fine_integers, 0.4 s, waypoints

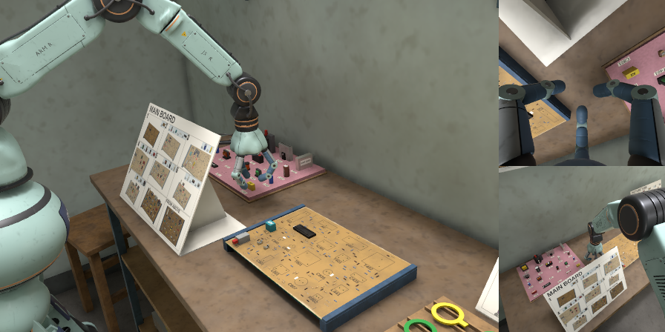R 549 -147 92, -1 1 -100, 90 44 0, 42, tips 0 -35 138, 23 13 133, -21 12 133. Base. Camera 8 -1124 626, 44 80 -40, 85 -52 -9
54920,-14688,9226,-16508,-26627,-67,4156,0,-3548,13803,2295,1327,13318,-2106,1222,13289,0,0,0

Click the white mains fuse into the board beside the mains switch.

56485,-8858,9111,-11503,-29150,-81,2868,0,-2215,13289,1914,1113,13296,-1832,1093,13271,-8,0,0
